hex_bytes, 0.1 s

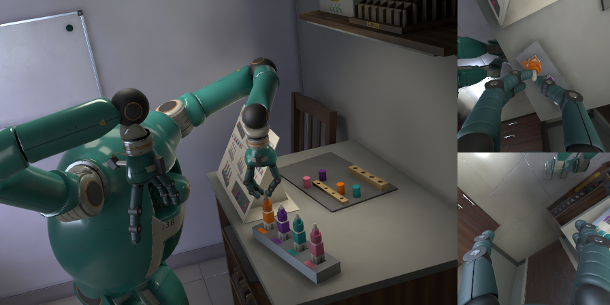R -223 486 920, 0 100 0, 38 0 93, 126, tips 0 -75 146, 12 74 147, -12 74 147. L 9 672 1337, 0 100 3, 98 1 -19, 8, tips 0 10 146, 12 -10 147, -12 -21 146. Base. Camera 832, -5 37 93, 99 14 0

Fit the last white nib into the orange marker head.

800800800800800800000800800800800800800800800800800800800800800800FFF800800800800800800800800800800800800
